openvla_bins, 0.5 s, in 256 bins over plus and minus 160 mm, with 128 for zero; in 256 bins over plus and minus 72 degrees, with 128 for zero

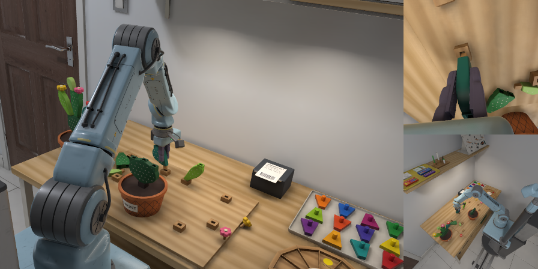R -138 80 1217, -6 92 39, -57 29 -77, 17. Camera 1439, 10 -90 -42

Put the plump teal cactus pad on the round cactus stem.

134 110 79 123 183 154 0
